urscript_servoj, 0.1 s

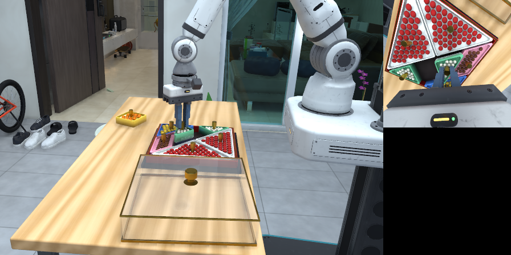R joints -15 31 120 0 28 65, 493 120 87, 0 0 -100, 76 65 0, 14. Torso joints 507. Camera 313 1089 460, 14 -92 -36, -99 -17 3
servoj([-0.2678, 0.5486, 2.1015, 0.0078, 0.4883, 1.1281])
rq_move(223)
set_torso([0.507])

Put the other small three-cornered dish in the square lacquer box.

servoj([-0.2704, 0.5788, 2.1023, 0.0085, 0.4577, 1.1300])
rq_move(255)
